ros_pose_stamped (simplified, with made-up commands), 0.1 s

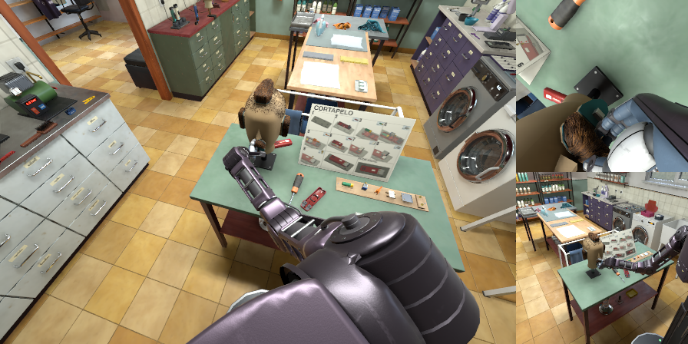R 582 -349 1094, 67 -74 -1, -3 -2 -100, 15, tips 13 25 104, 19 53 105, 5 52 105, -9 36 47, -18 35 43. Base. Head -35 53. Camera 110 -41 1651, 50 -34 -80, -57 -82 0
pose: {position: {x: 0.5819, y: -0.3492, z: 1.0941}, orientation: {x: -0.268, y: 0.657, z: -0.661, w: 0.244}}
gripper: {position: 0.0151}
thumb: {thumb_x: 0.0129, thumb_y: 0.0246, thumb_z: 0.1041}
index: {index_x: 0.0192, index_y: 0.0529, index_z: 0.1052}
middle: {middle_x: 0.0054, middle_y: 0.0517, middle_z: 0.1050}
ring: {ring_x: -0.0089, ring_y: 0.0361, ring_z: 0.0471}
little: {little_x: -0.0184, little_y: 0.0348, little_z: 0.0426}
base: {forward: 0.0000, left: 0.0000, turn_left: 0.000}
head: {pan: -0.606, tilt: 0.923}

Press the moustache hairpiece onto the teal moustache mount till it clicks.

pose: {position: {x: 0.5886, y: -0.3595, z: 1.0945}, orientation: {x: -0.268, y: 0.657, z: -0.661, w: 0.244}}
gripper: {position: 0.0005}
thumb: {thumb_x: 0.0187, thumb_y: 0.0616, thumb_z: 0.0841}
index: {index_x: 0.0167, index_y: 0.0323, index_z: 0.0965}
middle: {middle_x: 0.0047, middle_y: 0.0353, middle_z: 0.0975}
ring: {ring_x: -0.0090, ring_y: 0.0363, ring_z: 0.0471}
little: {little_x: -0.0182, little_y: 0.0348, little_z: 0.0425}
base: {forward: 0.0000, left: 0.0001, turn_left: 0.000}
